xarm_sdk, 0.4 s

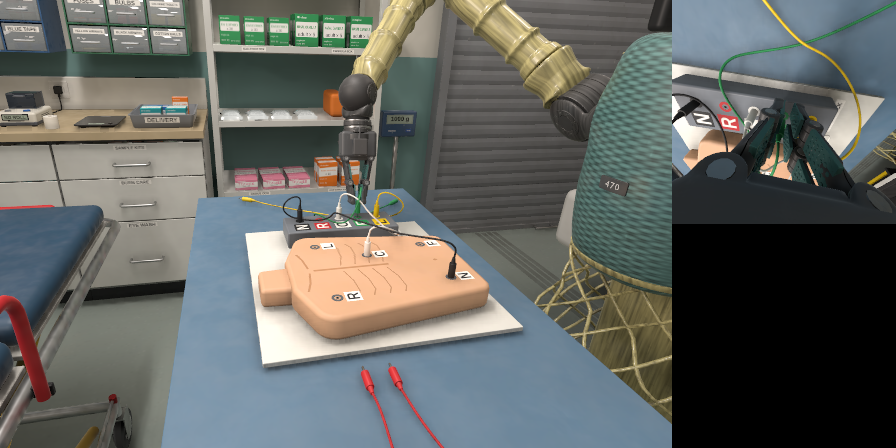R 639 -281 94, 6 26 -96, -97 24 0, 11. Base. Camera 1009 590 435, -32 -86 -40, -94 33 3
arm.set_servo_cartesian([638.7, -281.5, 93.7, 179.9, 15.7, -103.7])
arm.set_gripper_position(80)
base.move(0.0, 0.0, 0.0)

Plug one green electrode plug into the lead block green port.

arm.set_servo_cartesian([638.3, -281.1, 86.2, 180.0, 15.8, -103.7])
arm.set_gripper_position(4)
